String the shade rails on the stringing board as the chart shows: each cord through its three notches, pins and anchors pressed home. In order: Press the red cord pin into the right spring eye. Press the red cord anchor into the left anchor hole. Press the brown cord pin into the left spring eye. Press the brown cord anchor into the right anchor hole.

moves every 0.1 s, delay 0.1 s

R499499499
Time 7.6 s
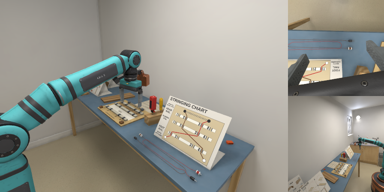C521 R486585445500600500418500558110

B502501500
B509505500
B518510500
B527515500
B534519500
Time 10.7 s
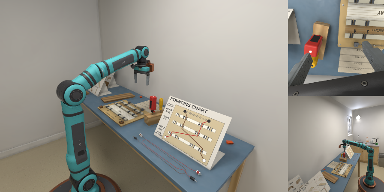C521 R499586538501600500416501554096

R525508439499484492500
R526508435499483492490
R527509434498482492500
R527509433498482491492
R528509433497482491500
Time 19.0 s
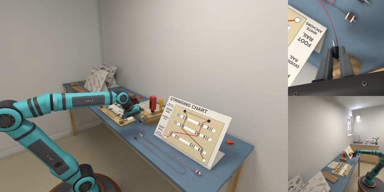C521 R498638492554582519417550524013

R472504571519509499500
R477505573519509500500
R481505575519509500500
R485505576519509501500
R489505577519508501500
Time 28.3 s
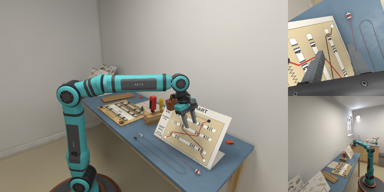C521 R566609428533593485417521448045

R515562459487490505500
R515562460487490505500
R514563463488491505500
R510564471491493504500
R506564480494496502500
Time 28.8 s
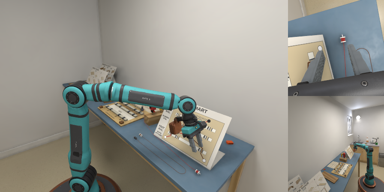C521 R574634412530592474425506434045

R502557490496498501500
R500546495
R499528499
hold
R499505500
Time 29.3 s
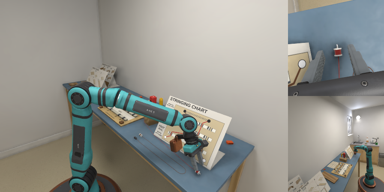C521 R576655407529591470427500432045

hold
hold
hold
R498503500500503500493
R497507501500506500486
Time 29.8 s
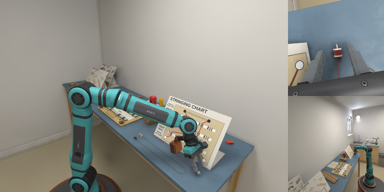C521 R576657407529591469427500432045

R497511502500507500500
R497513502500507500500
R497514501
R498513501
R498509501
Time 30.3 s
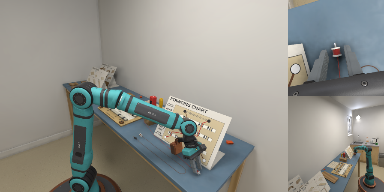C521 R575661407526591467422500438031

R498504500500500500497
hold
hold
R499499500500500500472
hold
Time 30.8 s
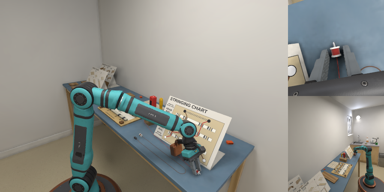C521 R575664408526591467422500438028

hold
hold
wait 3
R499493500
R498485500
R496470503
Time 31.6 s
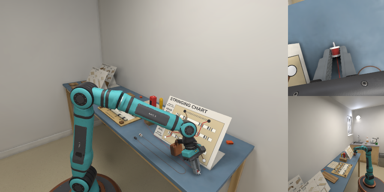C521 R575663408526591467422500438017

R491457508501501500500
R483449520503502499500
R473447531506504498500
R463449543509505497500
R456453552511506497500
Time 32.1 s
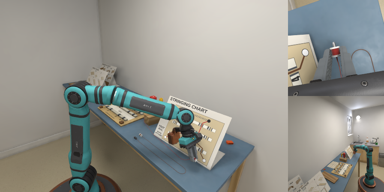C521 R569646414526592470420503440017

R451456557512506497500
R449458560513507497500
R448458561513507497500
R448458561513507498500
R448458562513507498500
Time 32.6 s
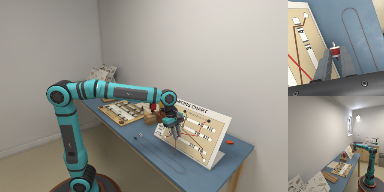C521 R549629437528594482415516450017

R447458562513507498500
R447458562513507499500
R447458562514507499500
R448458562514507499500
R448458561514507499500
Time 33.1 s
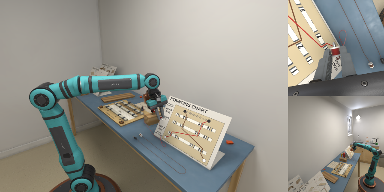C521 R528612461529596496411525462017

R449459562513506499500
R450459562513506500500
R452458564514507500500
R454457564514507500500
R457456566514507500500
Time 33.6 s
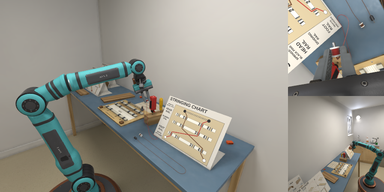C521 R507596485530595510408531476017

R462455567515507500500
R467453568515507500500
R472452569515507500500
R478450571515508500500
R483449572516508499500
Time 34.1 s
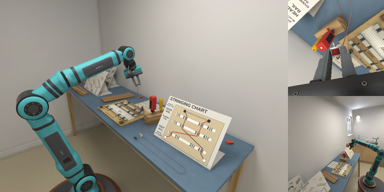C521 R492577511531592524406534492017

R490447572516508499500
R495446572516508499500
R501446572516508499500
R505446571516508499500
R510446569516507498500
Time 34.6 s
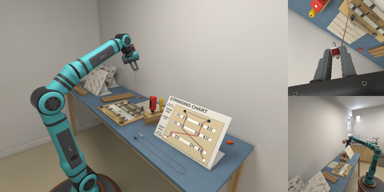C521 R489556540535585538407534510017

R515445566516507498500
R520443562517507497500
R525441557518508496500
R529438551521508493500
R531435545523508491500
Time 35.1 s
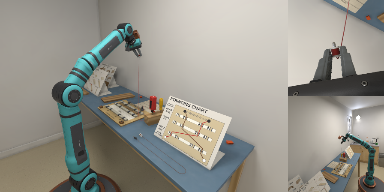C521 R495534565542575552409532527017

R529431541526508488500
R524428537529508485500
R516426535533508482500
R509424532535507480500
R504421528536507480500
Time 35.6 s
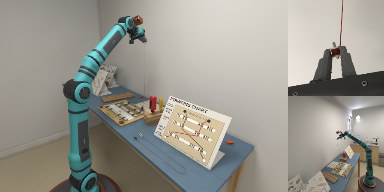C521 R504507582558543569419531549017

R501421524536508483500
R500433519530510493500
R499448516523511504500
R498465513515511511500
R495477511509510513500
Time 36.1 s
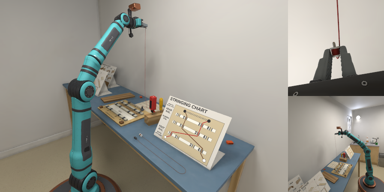C521 R504480590570508570429514569017

R490486509506509511500
R485491508503506508500
R482494506502504505500
R483496505
R486498504
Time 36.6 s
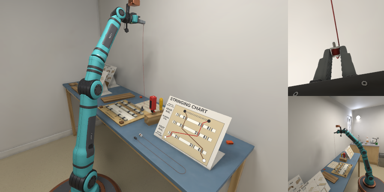C521 R499476594576514564435501576017

R490499503
R494499501
hold
hold
hold
